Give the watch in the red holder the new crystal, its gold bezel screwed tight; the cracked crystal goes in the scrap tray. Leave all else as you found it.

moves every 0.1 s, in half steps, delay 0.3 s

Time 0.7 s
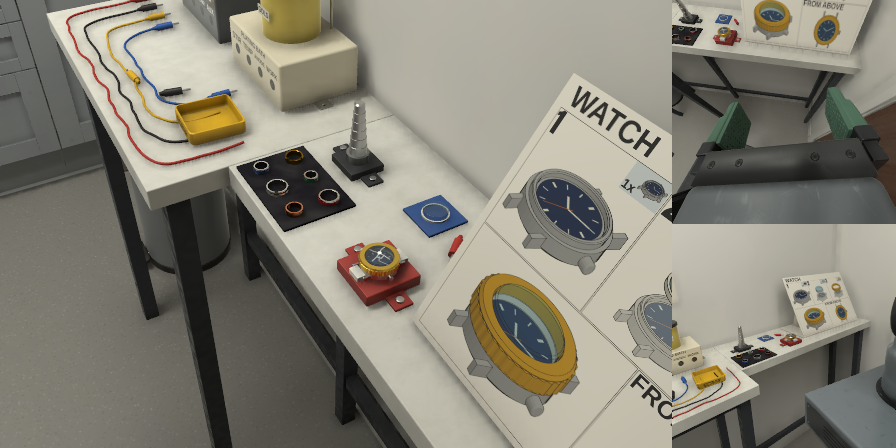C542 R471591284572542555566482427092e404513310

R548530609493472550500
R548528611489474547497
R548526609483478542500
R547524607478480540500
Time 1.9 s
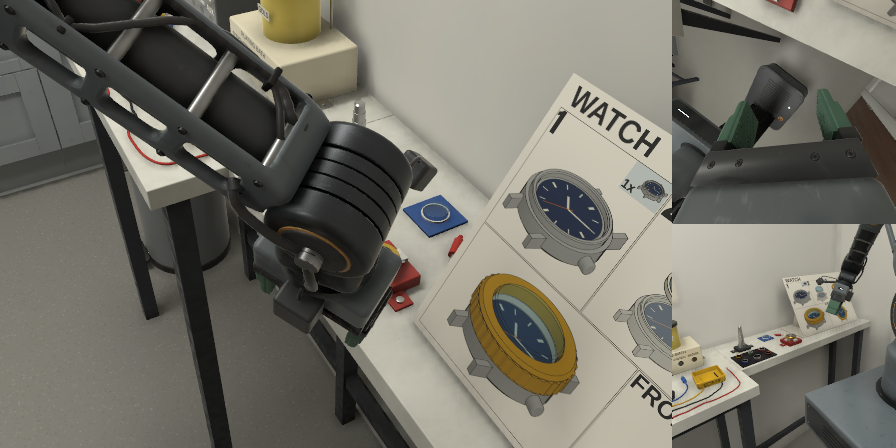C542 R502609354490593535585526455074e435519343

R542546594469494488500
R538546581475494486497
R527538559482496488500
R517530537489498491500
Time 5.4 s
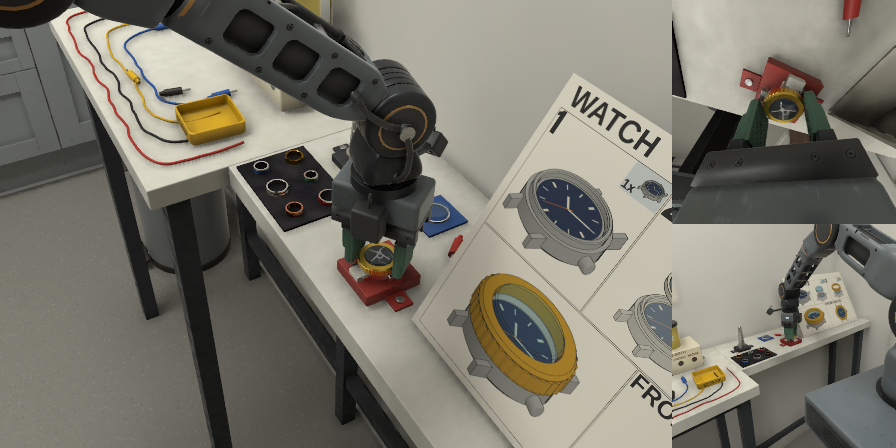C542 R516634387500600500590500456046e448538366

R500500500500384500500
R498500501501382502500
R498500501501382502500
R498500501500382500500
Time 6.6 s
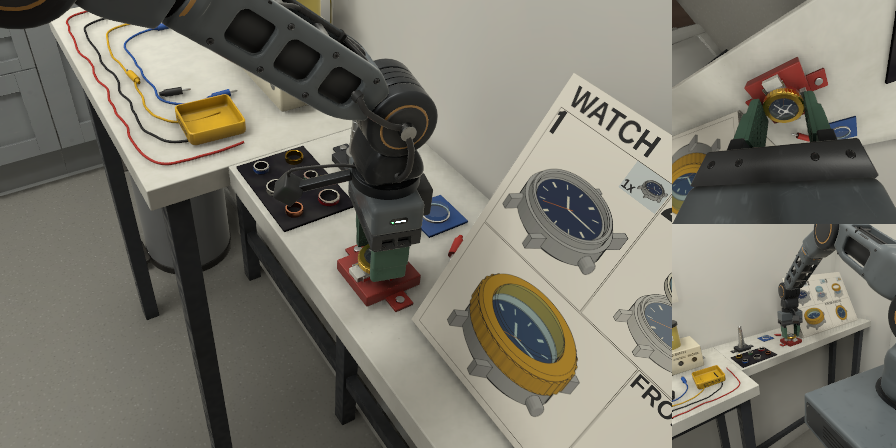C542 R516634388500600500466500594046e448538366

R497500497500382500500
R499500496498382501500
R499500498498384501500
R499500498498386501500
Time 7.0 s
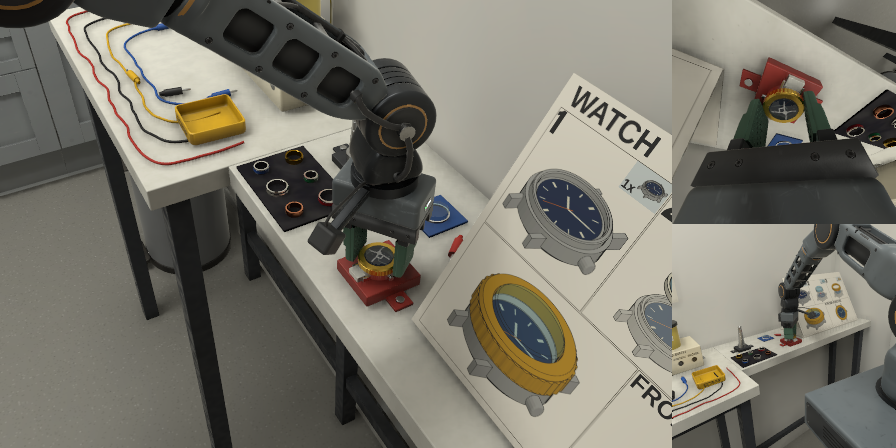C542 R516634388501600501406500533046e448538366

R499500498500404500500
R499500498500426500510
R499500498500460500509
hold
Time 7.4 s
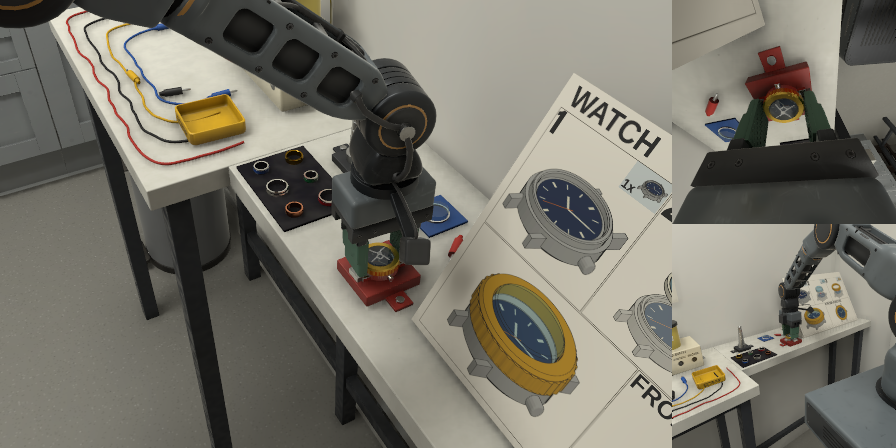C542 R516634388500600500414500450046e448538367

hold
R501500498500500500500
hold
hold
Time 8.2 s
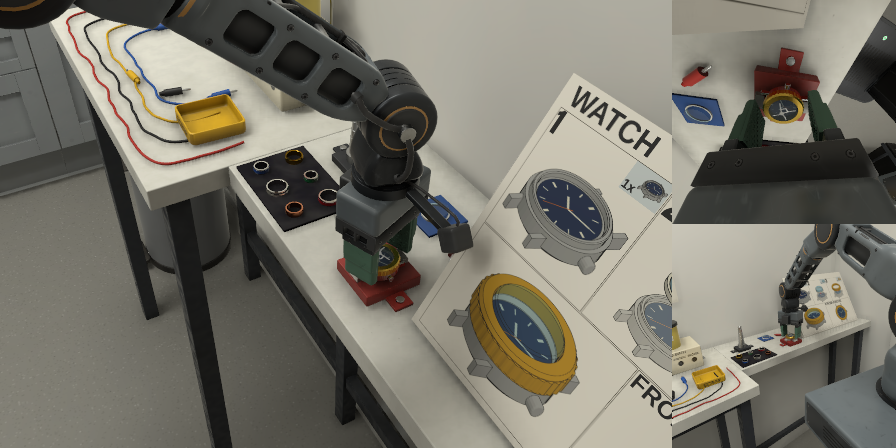C542 R516634387500600500436500423055e448538366

R500500500500606500500
R500500500498616501500
R500500500498618501500
R501500502500618500500
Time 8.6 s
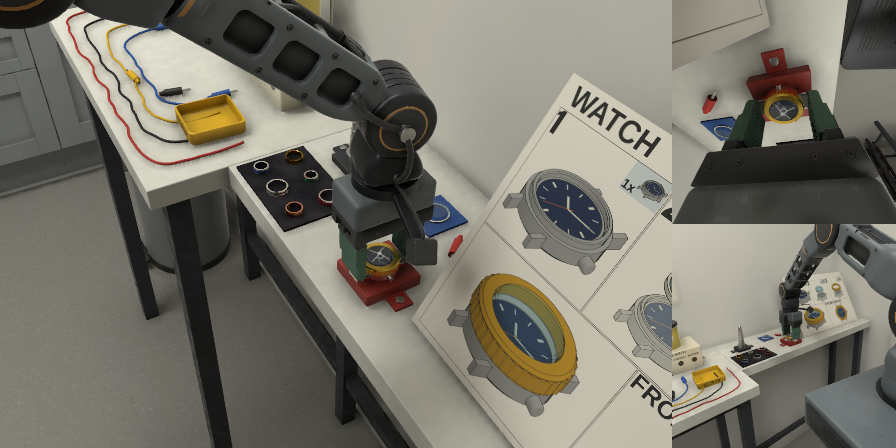C542 R516634387500600500407500463055e448538366

R500500500500618500500
R500500500500618500500
R500500500500616500500
R500500500500616500500
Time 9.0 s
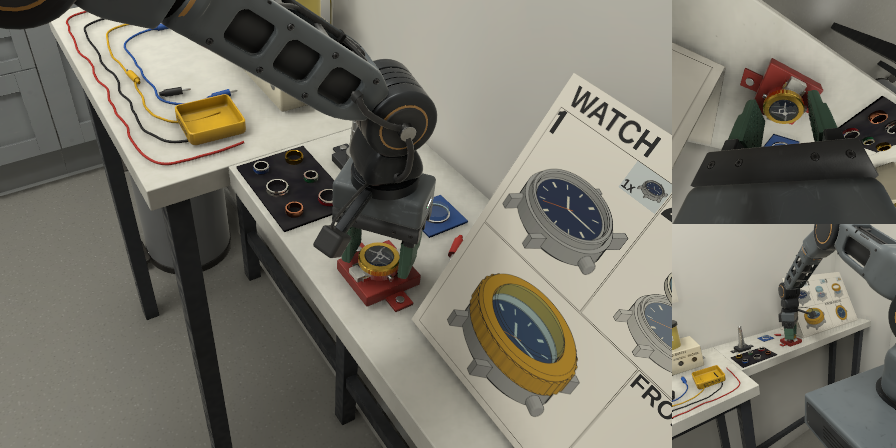C542 R516634388500600500412500548055e448538366

R500500500500620500500
R500500500500618500500
R500498500500616500500
R500498500500616500500
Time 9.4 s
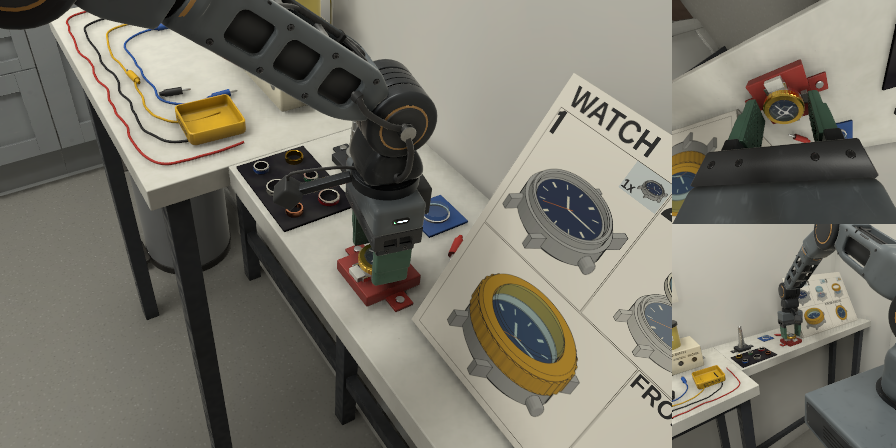C542 R516634388500600500493500600055e448538366

R500500500500618500500
R500500500500618500500
R500500500500618500500
R500500500500618500500
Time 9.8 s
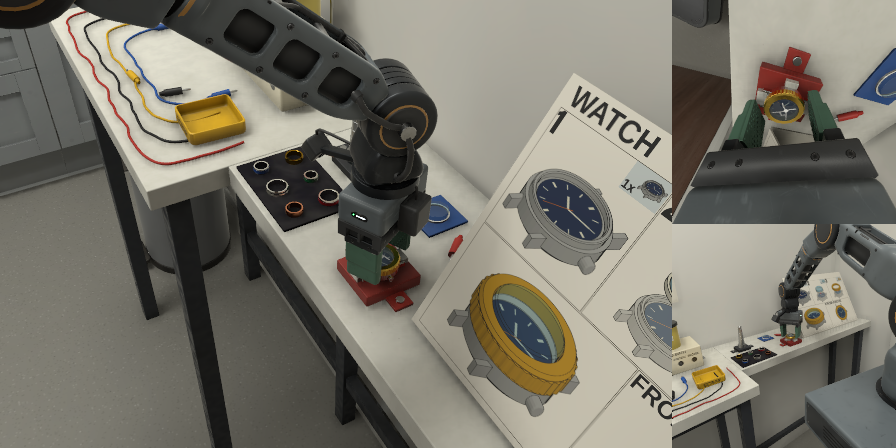C542 R516634388500600500564500577055e448538366

R500500500500614500500
R502500499500594500500
R500500500500572500460
R500500500500540500460
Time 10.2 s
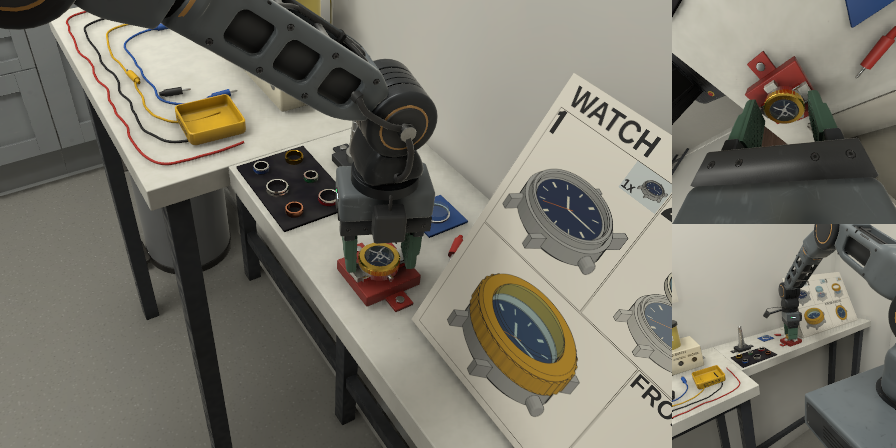C542 R516634388500600500600500499055e448538366

R500500500500514500460
hold
hold
R500500500500498500460
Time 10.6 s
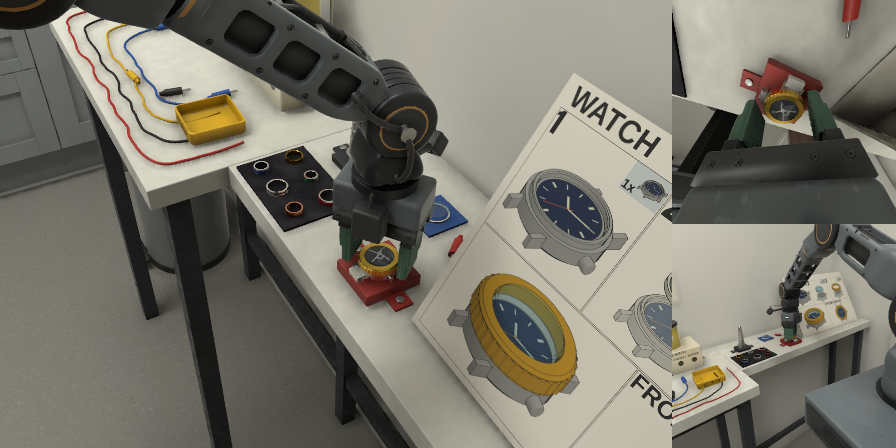C542 R516634388500600500590500456055e448538366

R500500500500494500490
R500500500500472500490
R500500500500446500490
R500500500500416500500
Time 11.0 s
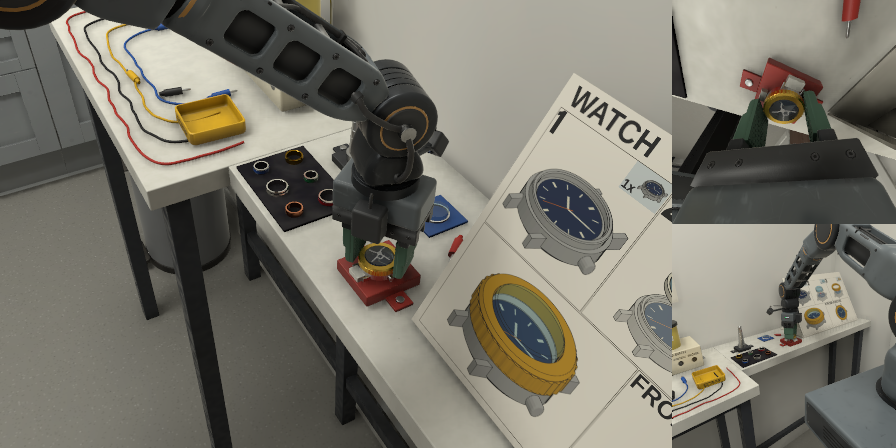C542 R516634388500600500590500457047e448538366

R500500500500392500500
R500500500500384500500
R500500500500384500500
R500500500500382500500
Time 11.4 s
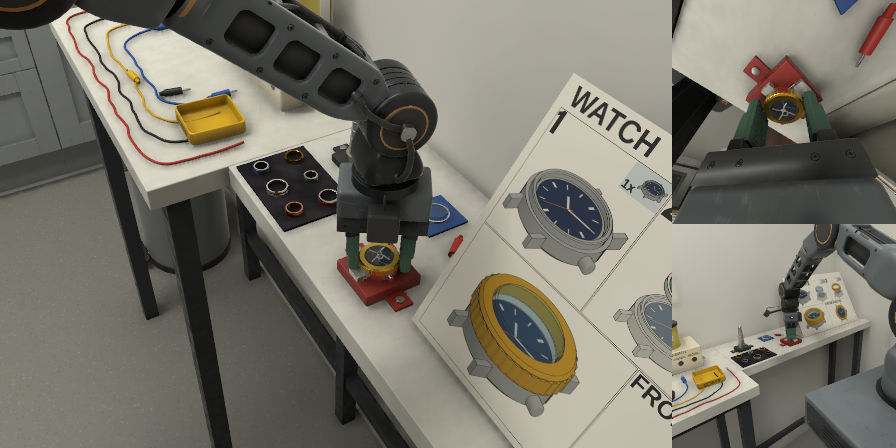C542 R516634388500600500600500504047e448538366

R500500500500382500500
R500500500500382500500
R500500500500382500500
R500500500500382500500
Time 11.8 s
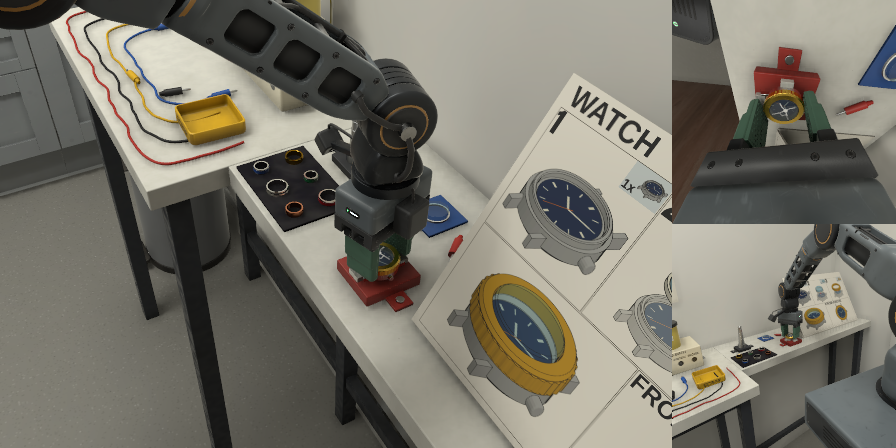C542 R516634388500600500560500580047e448538367

R500500500500382500500
R500500500500382500500
R500500500500384500500
R500500500500382500500
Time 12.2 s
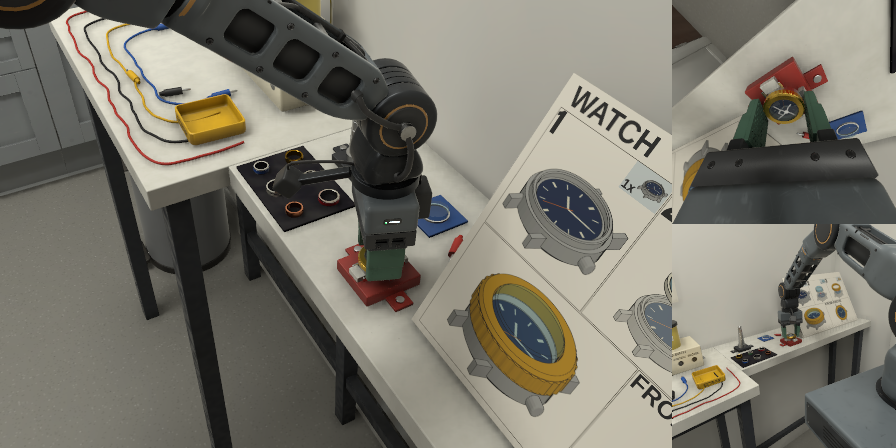C542 R516634388500600500476500597047e448538367

R500500500500380500500
R500500500500382500500
R500500500500384500500
R500500500500382500500
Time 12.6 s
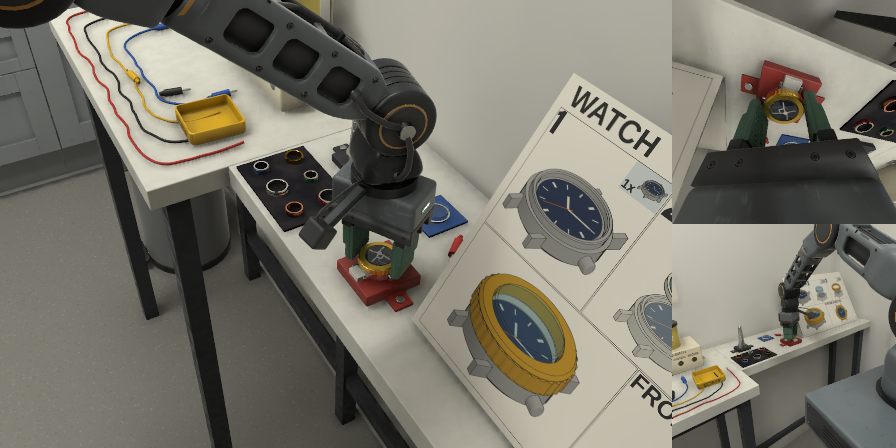C542 R516634388500600500410500543047e448538367

R500500500500384500500
R500500500500404500500
R500500500500430500510
R500500500500460500508
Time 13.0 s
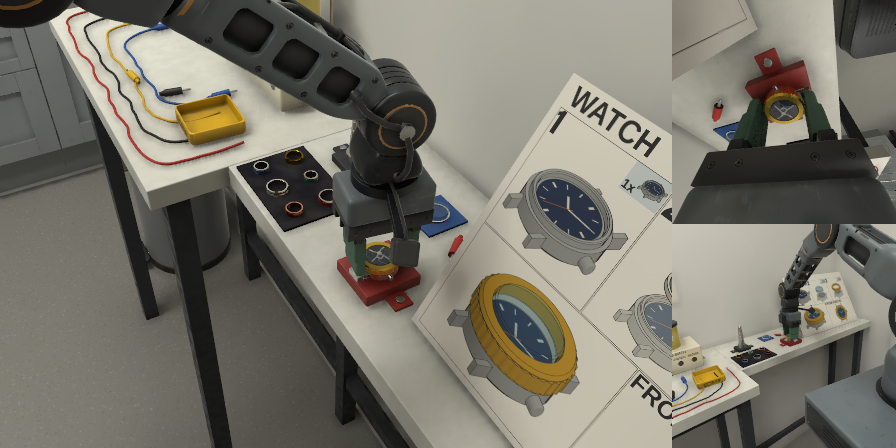C542 R516634388500600500414500449047e448538367

hold
hold
hold
hold
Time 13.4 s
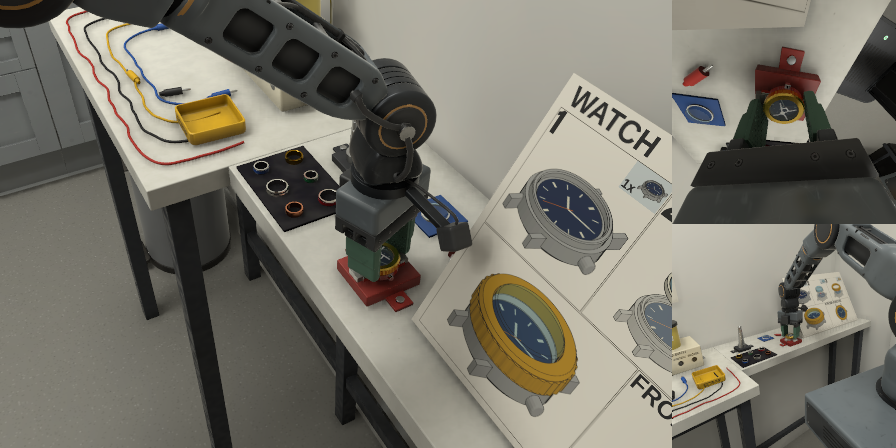C542 R516634388500600500436500423047e448538366

hold
hold
R500500500500526500500
R500500500500558500500
R500500500500586500500
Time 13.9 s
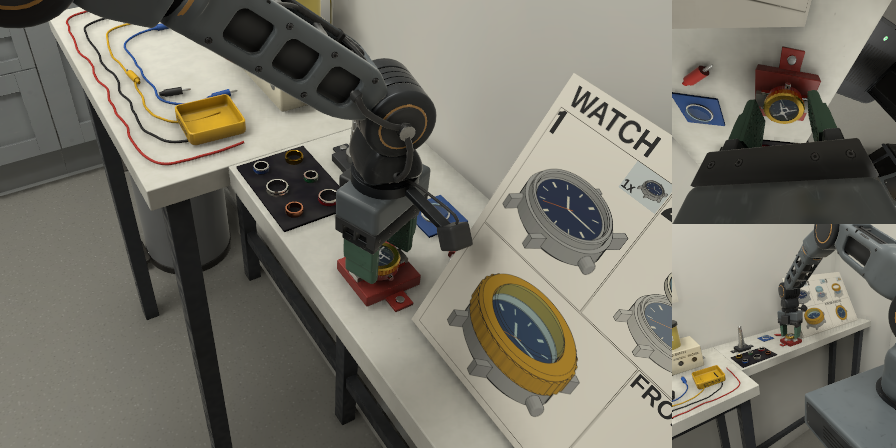C542 R516634388500600500436500423055e448538367

R500500500500606500500
R500500500500616500500
R500500500500618500500
R500500500500620500500
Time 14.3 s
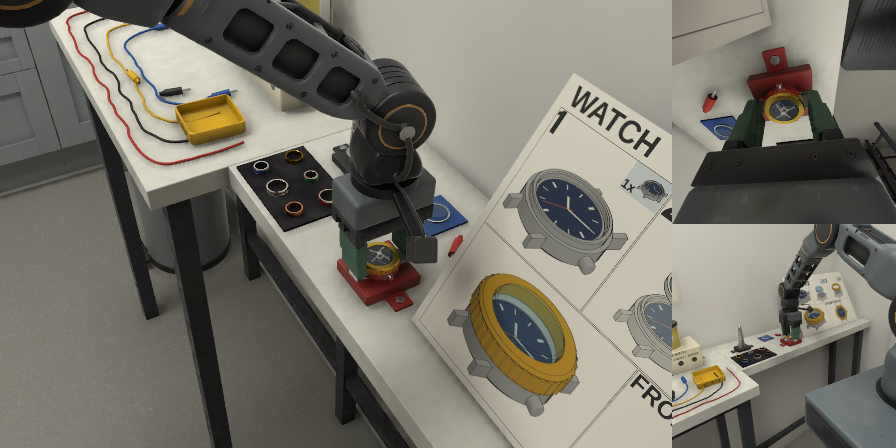C542 R516634388500600500404500473055e448538367

R500500500500618500500
R499500498500618500500
R499500498500616500500
R500500500500616500500
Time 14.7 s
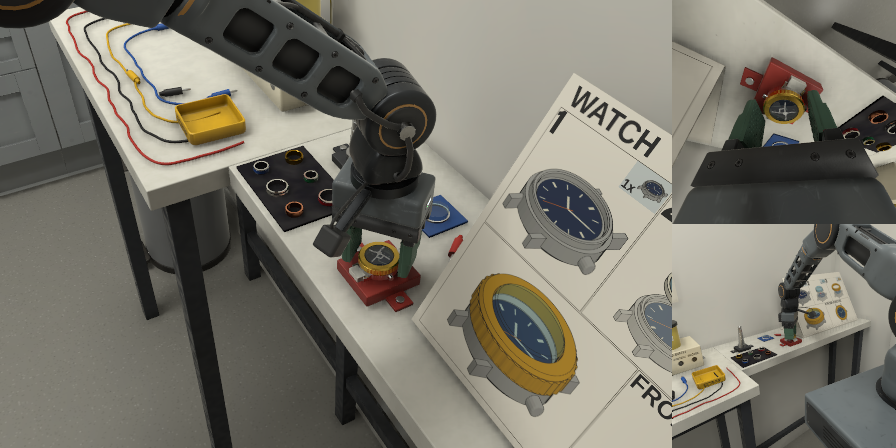C542 R516634388500600500412501548055e448538367

R500500500502618499500
R500500500502618499500
R502500499500618500500
R500500500500618500500
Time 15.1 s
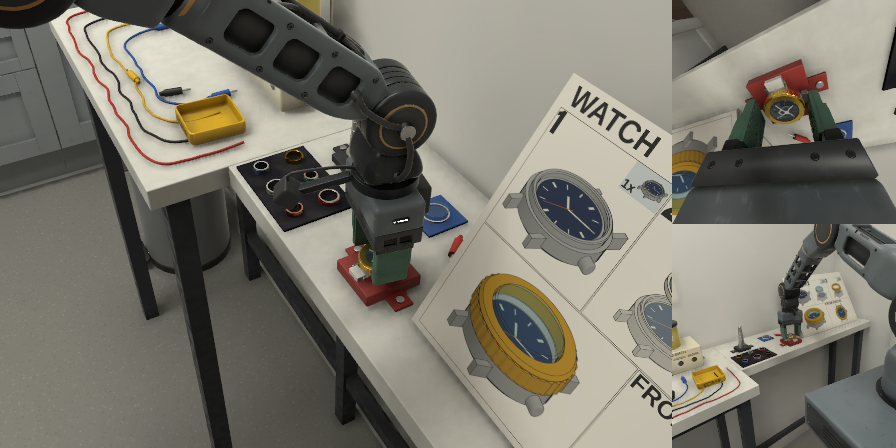C542 R516634388500600500481500598055e448538367

R500500500500618500500
R500498500500618500500
R500500500500618500500
R500500500500618500500
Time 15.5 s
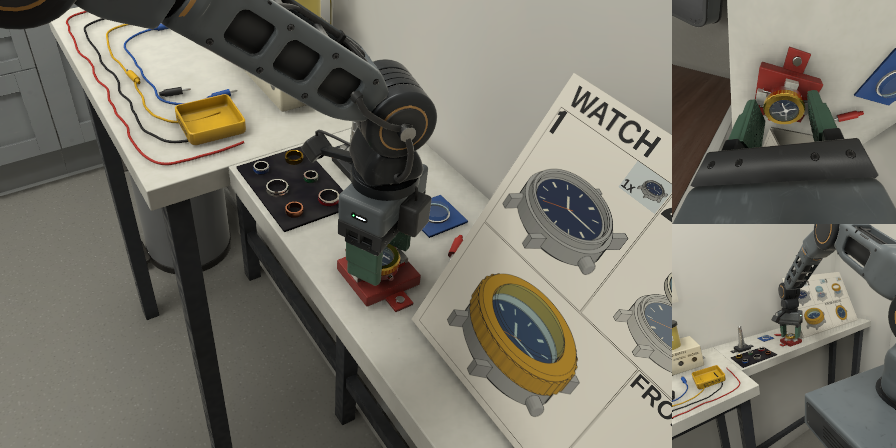C542 R516634388500600500572500569055e448538366

R500500500500614500500
R500500500500596500500
R500500500500572500460
R500500500500538500460
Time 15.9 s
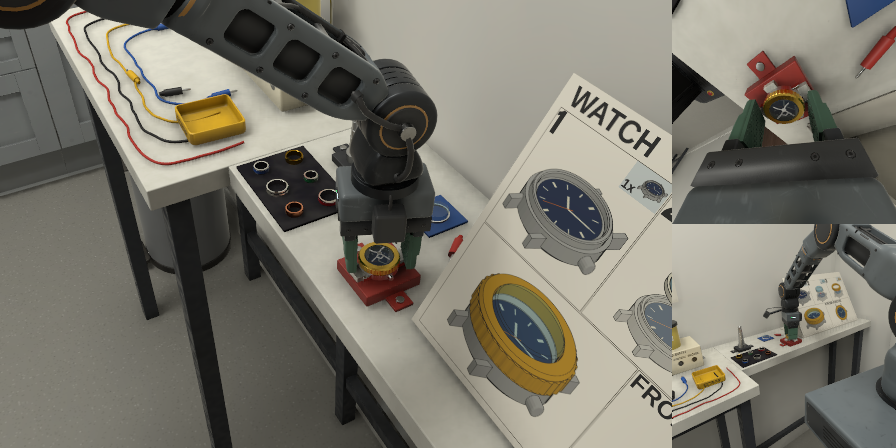C542 R516634388500600500600500499055e448538366

R500500500500514500460
hold
hold
R500498500500498500460
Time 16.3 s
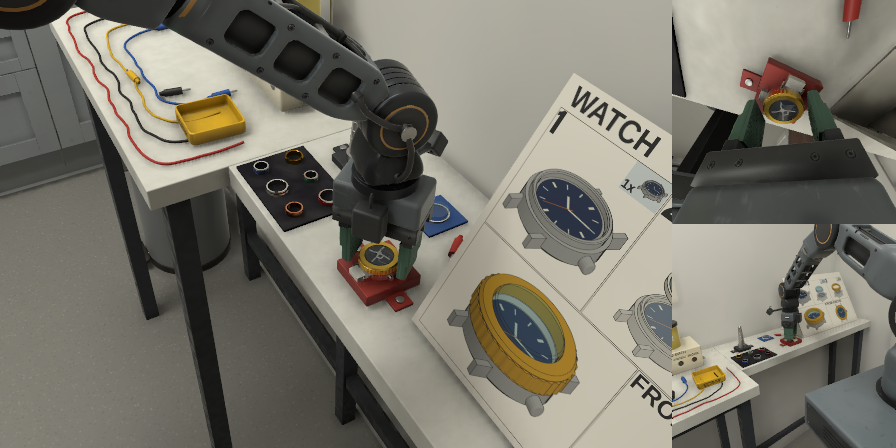C542 R516634388500600500590500457055e448538366

R500498500500494500490
R500498500500472500490
R500500500500446500490
R500500500500416500500
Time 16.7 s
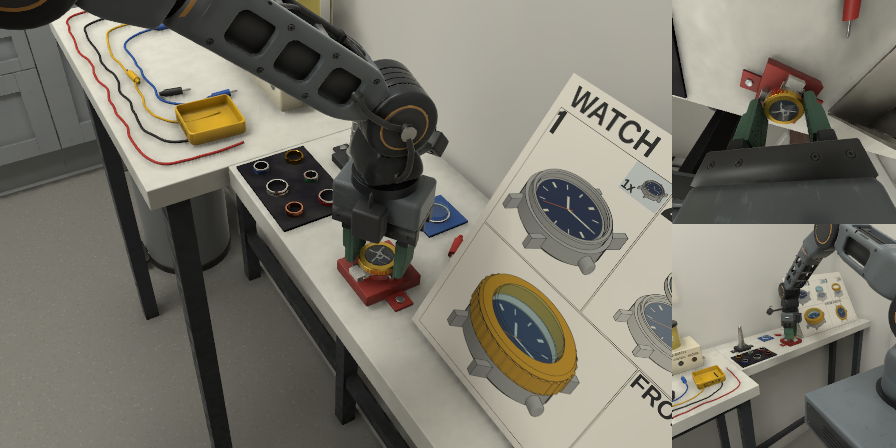C542 R516634388500600500590500457046e448538366

R500500500500394500500
R500500500500384500500
R500500500500382500500
R500500500500382500500
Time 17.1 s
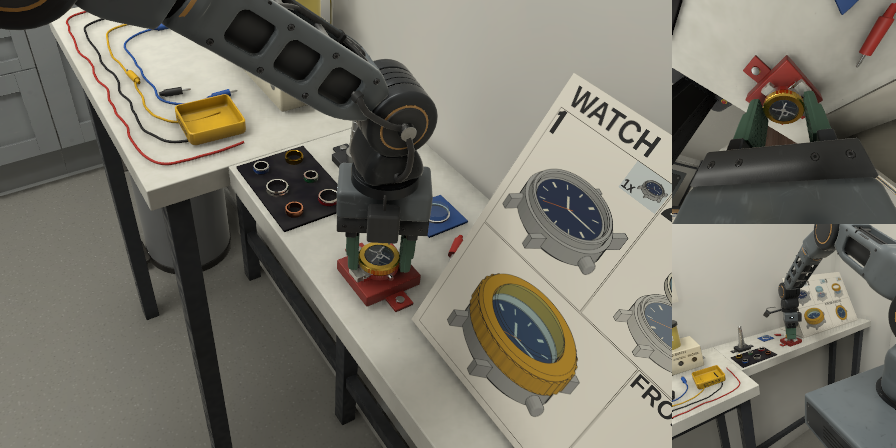C542 R516634388500600500600500504046e448538367

R500500500500382500500
R500500500500382500500
R500500500500382500500
R500500500500382500500
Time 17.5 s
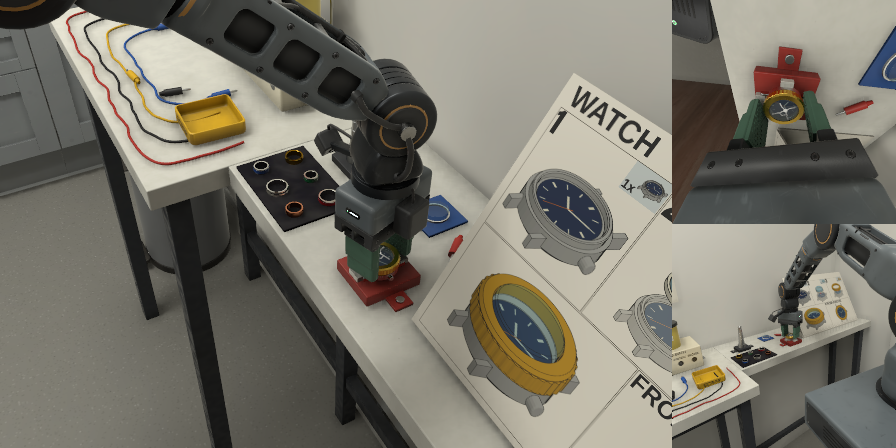C542 R516634388500600500560500580046e448538367

R500500500501382502500
R500500500500382500500
R499500498500384500500
R499500498500382500500
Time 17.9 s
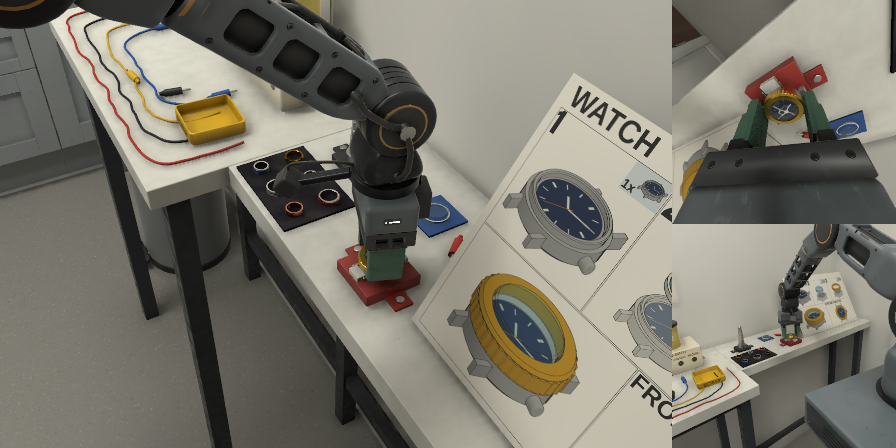C542 R516634388500600500476500597046e448538367

R499500498500382500500
R500500500500382500500
R500500500498382501500
R500500500500382500500
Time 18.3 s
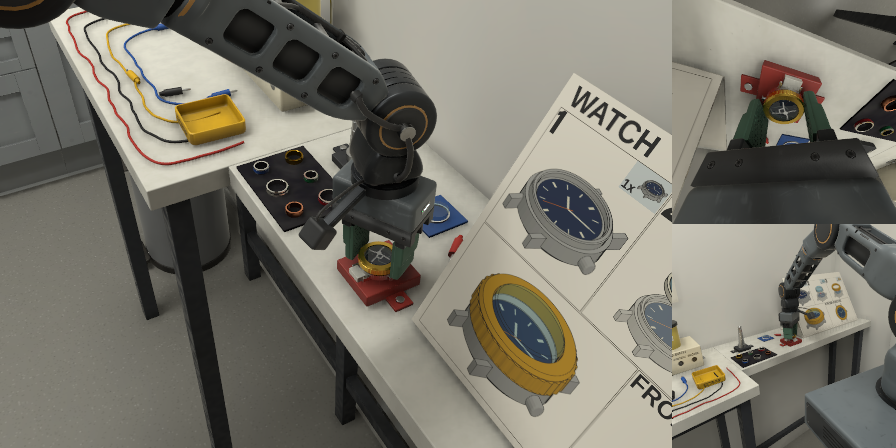C542 R516634388500600500410500544046e448538366

R500500500500386500500
R500500500500404500500
R500500500500428500500
R500498500500460500500
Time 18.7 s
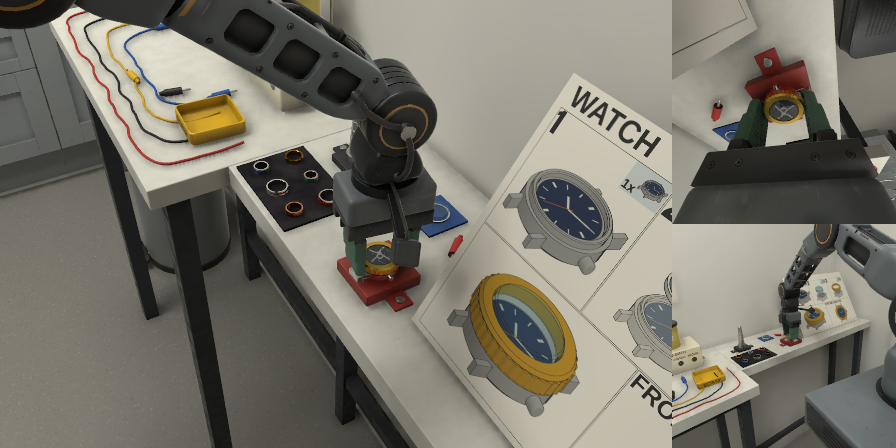C542 R516634388500600500409500458046e448538367

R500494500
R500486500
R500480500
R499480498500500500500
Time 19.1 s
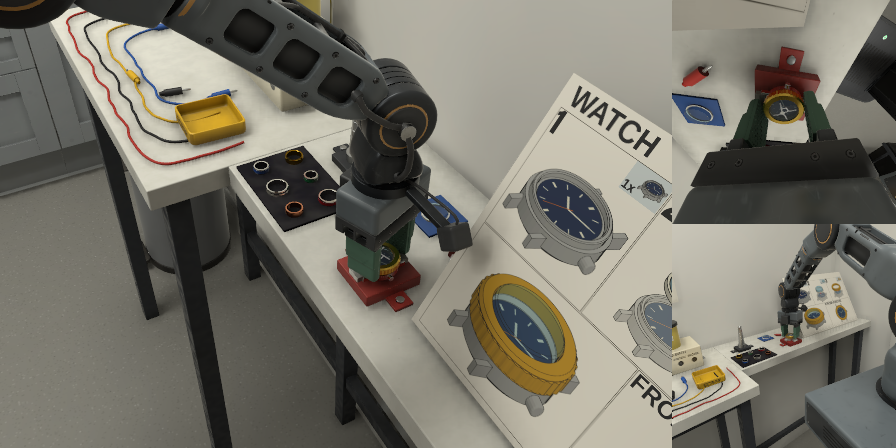C542 R516634388500600500436500423046e448538366

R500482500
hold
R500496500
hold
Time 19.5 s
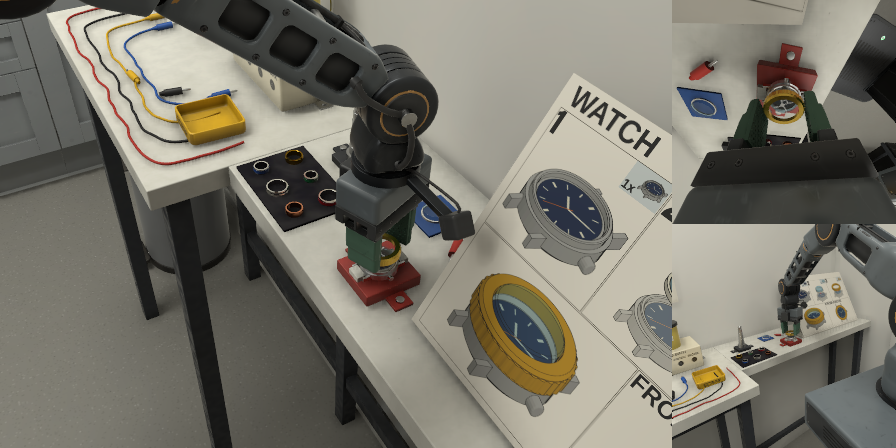C542 R516630388500600500436500423047e447536366

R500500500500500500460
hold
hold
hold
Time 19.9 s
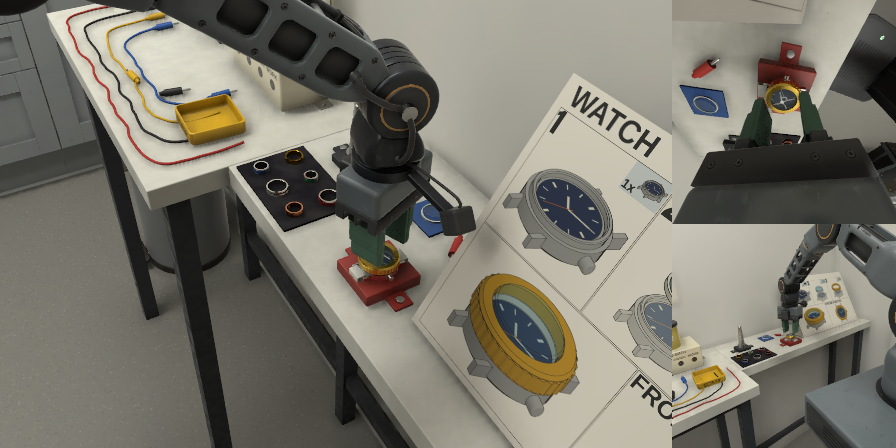C542 R516629388500600500436500423036e447535366

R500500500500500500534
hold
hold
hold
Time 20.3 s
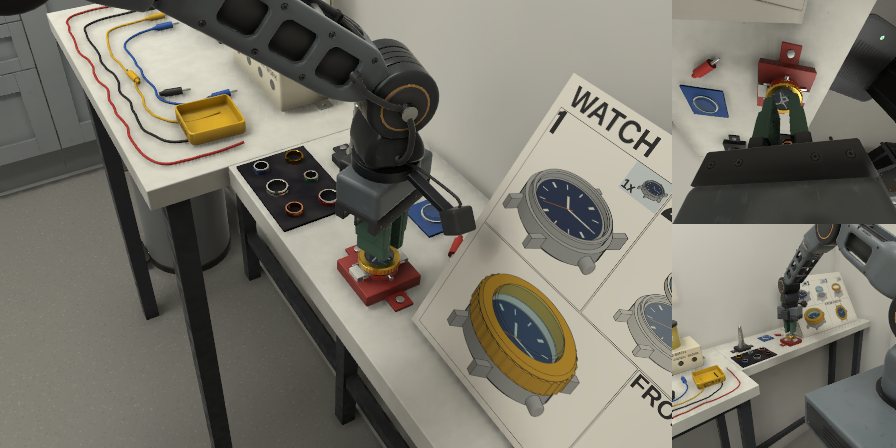C542 R516629388500600500436500423011e447535366

hold
hold
hold
hold
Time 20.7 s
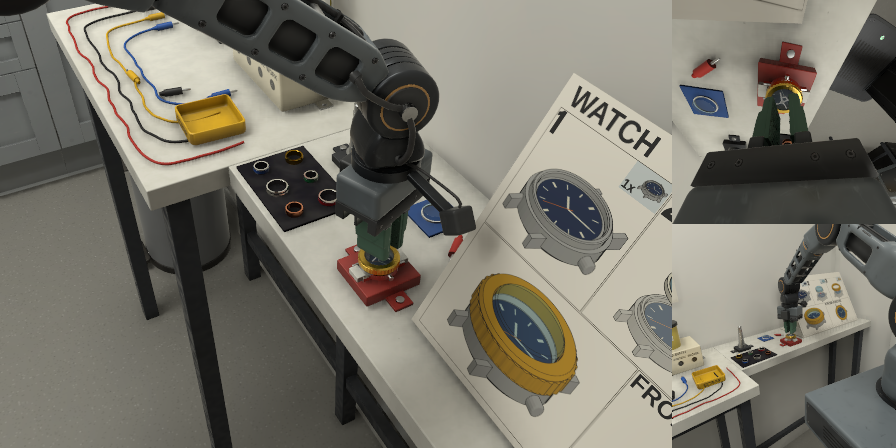C542 R516629388500600500436500423019e447535366

hold
hold
R500500500500502500500
R500502500500508500500
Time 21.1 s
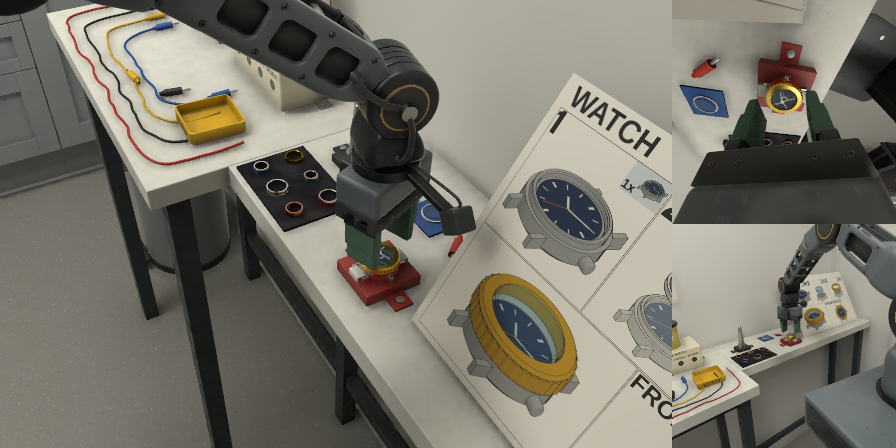C542 R516629388500600500436500423055e447535366

R500506500500514500500
R500510500500520500500
R500512500500522500500
R500514500500516500500
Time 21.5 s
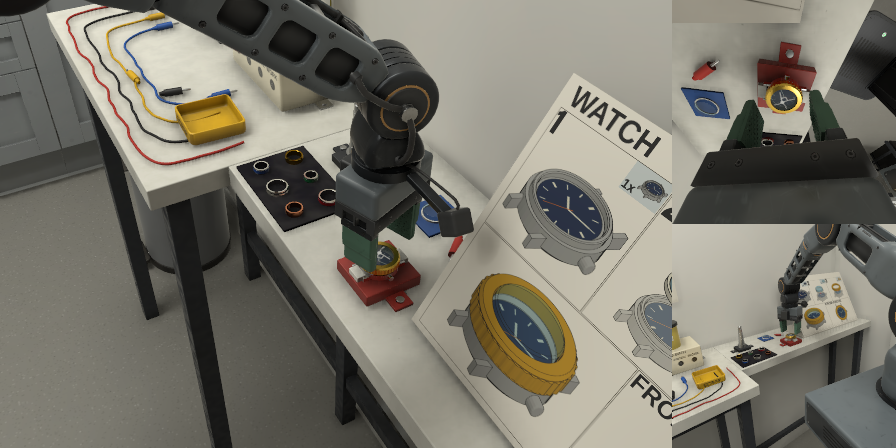C542 R516629388500600500433500426058e447536366

R500514500500508500500
R500512500
R500508500
hold
